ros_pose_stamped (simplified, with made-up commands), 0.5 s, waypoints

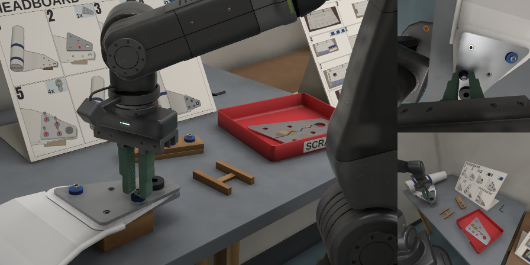R 262 253 76, 0 0 -100, 84 54 0, 18. Base. Camera -519 575 530, 81 -44 -40, -47 -88 1
pose: {position: {x: 0.2617, y: 0.2525, z: 0.0765}, orientation: {x: 0.478, y: 0.879, z: 0.001, w: 0.002}}
gripper: {position: 0.0178}
base: {forward: 0.0000, left: 0.0000, turn_left: 0.000}

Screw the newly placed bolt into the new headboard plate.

pose: {position: {x: 0.2622, y: 0.2519, z: 0.0761}, orientation: {x: -0.096, y: 0.995, z: 0.002, w: 0.002}}
base: {forward: 0.0005, left: -0.0009, turn_left: 0.000}
